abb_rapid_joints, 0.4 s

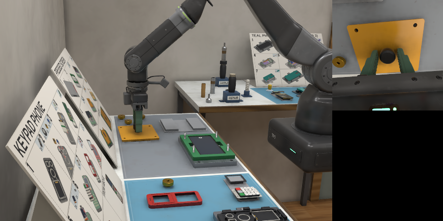R joints 12 55 77 0 48 -15, 596 -182 28, 0 0 -100, -5 100 0, 38. Torso joints 460. Base. Camera 717 1020 424, -17 -95 -27, -99 17 2
MoveAbsJ [12.1,54.9,76.6,-0.1,48.3,-14.9], vmax, fine, tool0;
g_MoveTo 37.9;
Set_torso [459.9];
Set_base [0.0,0.0,0.0];

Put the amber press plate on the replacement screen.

MoveAbsJ [12.1,54.3,76.6,-0.1,48.9,-14.9], vmax, fine, tool0;
g_MoveTo 21.1;
Set_base [0.0,-0.1,0.0];
